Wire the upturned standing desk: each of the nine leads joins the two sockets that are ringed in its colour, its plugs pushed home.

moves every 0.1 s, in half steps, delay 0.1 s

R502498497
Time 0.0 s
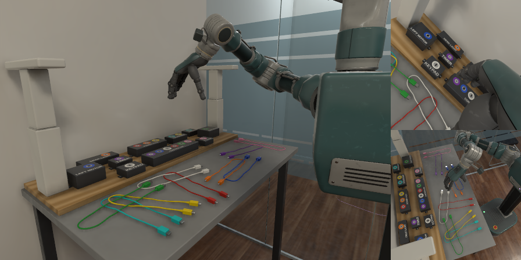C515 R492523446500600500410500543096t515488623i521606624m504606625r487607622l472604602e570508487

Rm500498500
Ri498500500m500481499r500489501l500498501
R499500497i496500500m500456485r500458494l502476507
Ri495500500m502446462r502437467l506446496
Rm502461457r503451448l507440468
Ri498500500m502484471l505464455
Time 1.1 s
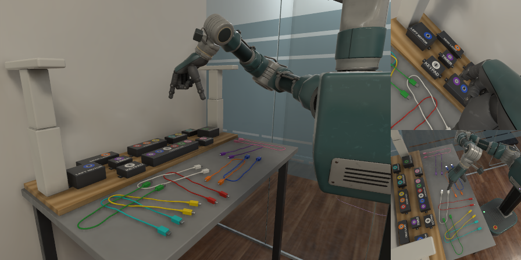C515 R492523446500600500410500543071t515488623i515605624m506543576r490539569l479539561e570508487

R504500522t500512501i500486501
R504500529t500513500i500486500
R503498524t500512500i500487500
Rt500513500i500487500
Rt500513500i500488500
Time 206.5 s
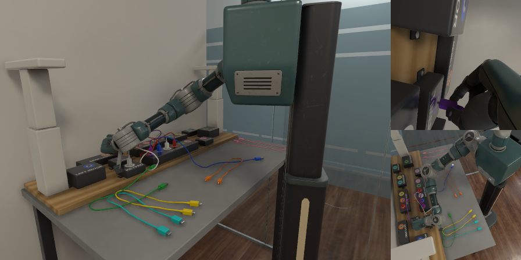C515 R416586488502554584401492507000t514537623i516558626m507545563r490543556l478541551e492533501

R512514504499462497500
R510512502499476497500
R506510502499490497500
Rt507531484r500500499
hold
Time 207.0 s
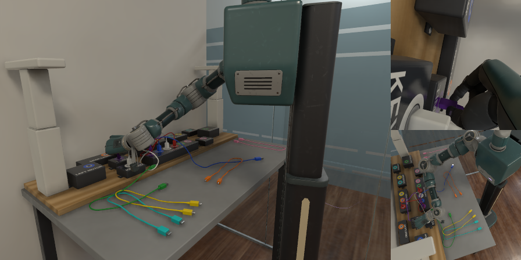C515 R417587489484554583401492486000t515538623i516559626m507545563r490543556l478541551e498529510

hold
R503508499t503517494i504480492
R503506499t499500500i500499500r500500501
R501502498t500499500i499501500
R501496496t500499500i499501500
R501482491t501499499i500501499
R505466482t501498499i500502499r500500499
R508444467t500494500i499506499m500499504r500498502l500499501
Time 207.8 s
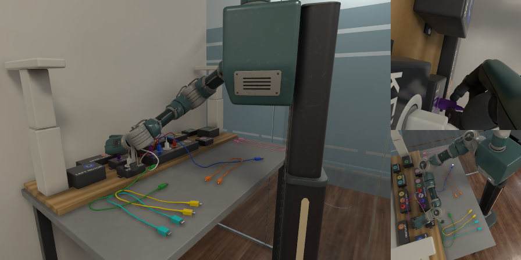C515 R417586488484554583401493486003t515535623i516561626m507545563r490543557l478541551e498529511

R512428458498500499500i499505500r500499504l500498505e483476500
R522430457491502499500t500495501i499502500m500499507r500499504
R532444464482504497500m500500505
R548462473475504495500i500499500m500501504r500500502l501500502
R558472477466504493500m500500502r500500502
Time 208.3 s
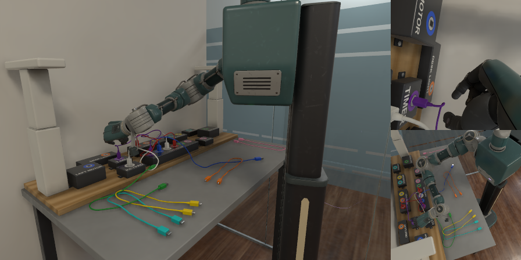C515 R422571479485560579401493487011t515528624i515566625m507544570r490542561l478539556e496524512

R565482477461504493500m499500502l500500502e538496533
R565486477460506494500m499500502r500500502l500500502e540498533
R565490477460506494500m500500502e546502532
R566496478460506494500m500500502r500500502e550504533
R566500478462504495500r500499501e555502533
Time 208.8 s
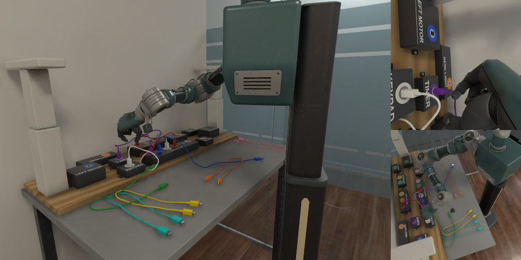C515 R438567472492583555400495492012t515528624i515566626m506544573r490542564l478539559e506524520

R566504478462504495500r500499501l500500501
R566508478460506494500r500499501
R566514478459506496500
R565518480461504497500
R567522481461504497500
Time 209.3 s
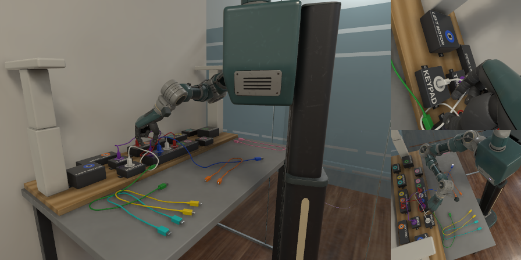C515 R456569465497597522400497498012t515528624i515566626m506544574r490540566l478539560e522525528

R568528479461504497500
R568534479460504499500e588478524
R565536480461504500500e586474521
R560540481464504499500e577476515
R545550485474504499500e556488507
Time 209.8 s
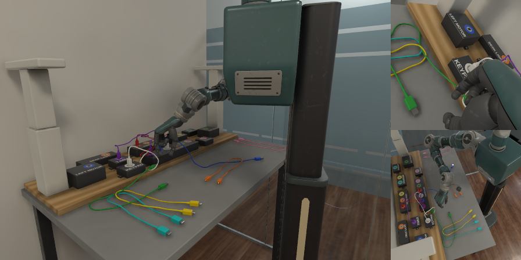C515 R473576459499599486400499503012t515528624i515566625m506544574r490540566l478539560e544522534

R530558492484502499500
R515554493493500500500
R505542496497500501500
R501522498
hold
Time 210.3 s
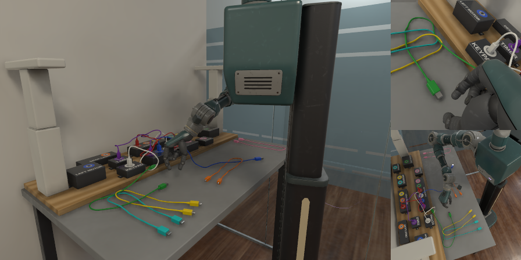C515 R479588456499596473400500504012t515528624i515566625m506544574r490540566l478539560e552523534

R501500498
hold
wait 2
B497500496
B489502484
B479504466
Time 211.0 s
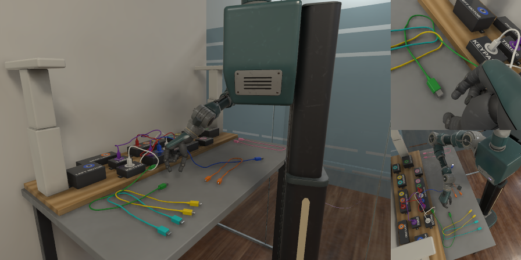C515 R480590457499596472400500505012t515528624i515566625m506544574r490540566l478539560e553523534

B468506449
B461507437
B457508431
B458509432
B462508439
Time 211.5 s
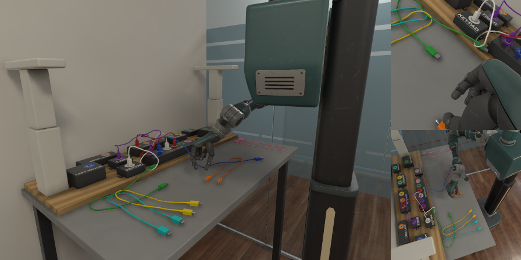C515 R507590460493596473403500525012t515528624i515566626m506544574r490540566l478539560e589523523

B470506450
B480504465
B491502483
hold
hold
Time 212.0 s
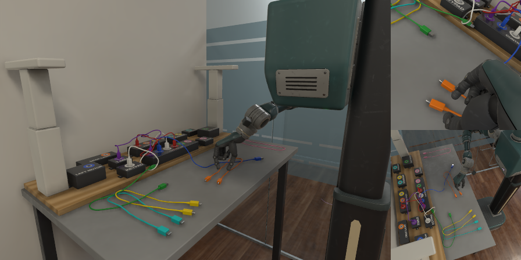C515 R524590459489596475408500538012t515528624i515566625m506544574r490540566l478539560e619523508

hold
hold
hold
hold
hold
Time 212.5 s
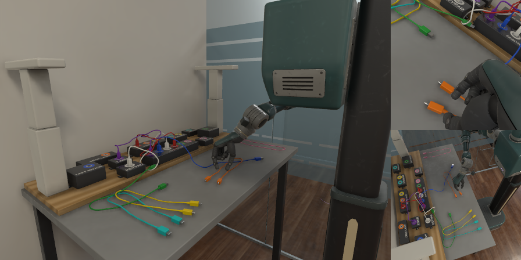C515 R523590460490596474407500538012t515528624i515566625m506544574r490540566l478539560e618523508

hold
R498514496487500505500
R496526495470498511500
R497532498464498514500
R497532498465498515500
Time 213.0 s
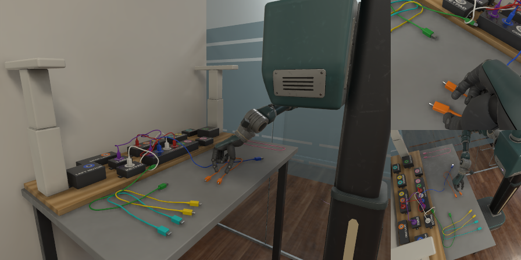C515 R523593459485591462407500537012t515528624i515566625m506544574r490540566l478539560e620522508

R498534496465498515500
R498534496466498513500
R499530497477498508500
R501526498
R502514497
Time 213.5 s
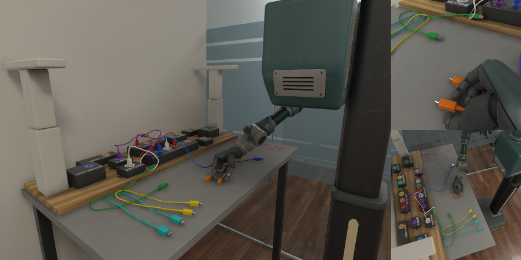C515 R521601458477576440407500536012t515528624i515566625m506544574r490540566l478539560e621524506

R502510497i500499500
Rt500506499i501493498m500500499r500500499l501500499
Rt500512497i502487496m500500497r500500497l501500497
Rt500516495i502483494
R499502497t499511497i501490497m500500497r500500497l501500497
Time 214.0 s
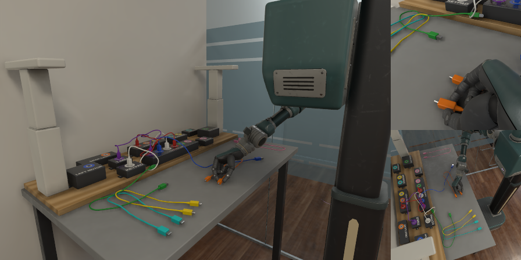C515 R522602458477576439407500536002t518533623i517558623m506544572r490540564l479539558e621524506

R499498497t498502500i500499500m500500497r500500497l501500497
Rt497499501i499502501m500500497
Rt497498501i499503501m500500497r500500497l500500498
Ri499501501m500500497r499501499l500501499
Rm500500499l499501500
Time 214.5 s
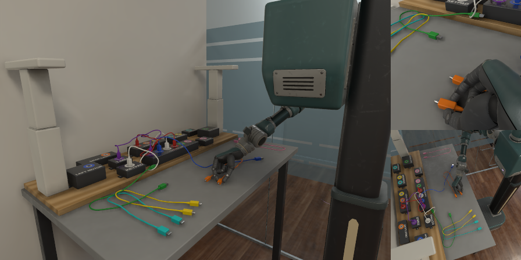C515 R521601458477576439407500536004t517533623i516559624m506544567r491540559l479539554e621524506

Rt499500500i500499500m500500502r500501502l500500501
R501502498t500505499i501495499m500500502
Rt500510497i502491497m500500499r500501499l500500499
Rt500510497i502490497m500500497r500500497l500501498
R499498497t499511497i501490497r500500497
R499484497m500500497r500501498l500501498
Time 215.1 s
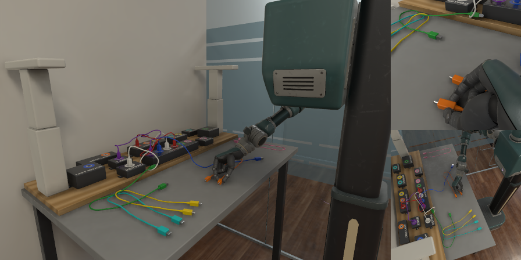C515 R522601458477576439407500536002t517534623i517557624m506544566r490541559l478541553e621524506

R499468497t500508498i501492497m500501498r499501498
R498446499503498499500t501504499i501495498m500501498
R497432501506496499500t500503499i500497499m500501500
R493434503509490497500t500504499i500496499m500500501r500500501
R492450502512484496500t500506498i501495498r500501500
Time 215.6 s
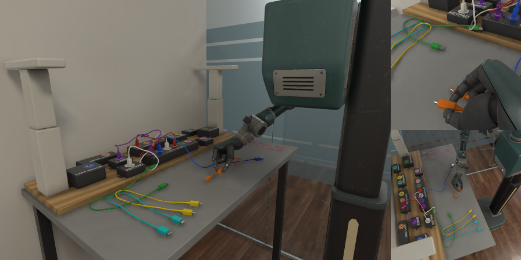C515 R521590459479578441406500534003t517534624i516558625m507545564r490542557l478541552e621518509

R493472503509488497500t500507498i501493498m500500499
R498490499504494498500t500503499i500496499m500500499
Rm500500501
Rr500499501l501500501
Rt501504499
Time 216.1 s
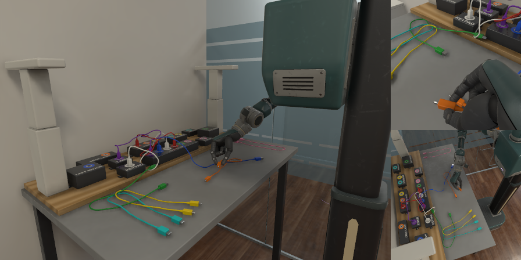C515 R521585460485581444404500527003t516533624i516558625m507545564r490543557l478541552e618511513

hold
hold
R498502496
hold
hold
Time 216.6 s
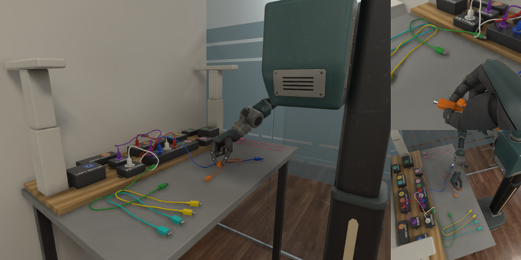C515 R520585460485581444404500527003t517533624i516558625m507545565r490542558l479541553e618511513

hold
R501500498 B503502497
B511507487
B524514472
B536521457
B546526446
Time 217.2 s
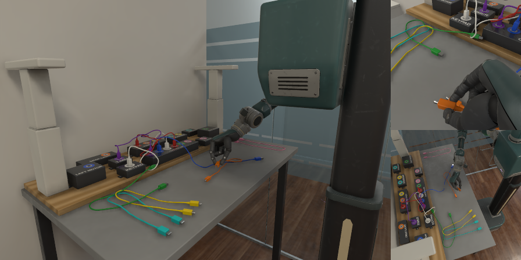C515 R519585462482581445405500531003t517533624i516558625m507545565r490542558l479541553e617511512

B552529440
B554530438
B551529439
B546526445
B538521454
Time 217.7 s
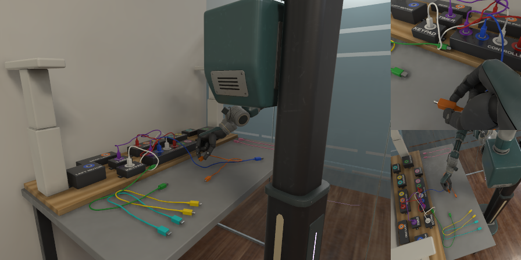C515 R505585477473581449412500548003t517533624i516558625m507545565r490542558l479541553e611511506

B527515467
B514508482
hold
hold
hold
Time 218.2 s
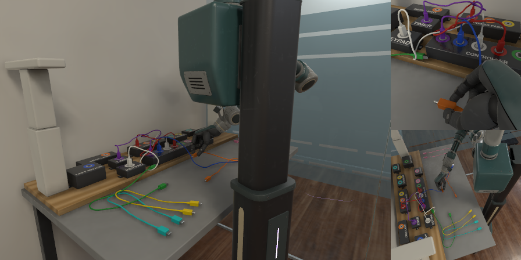C515 R499585488466581453419500559003t517533624i516558625m507545565r490542558l479541553e609511504

hold
hold
hold
hold
hold
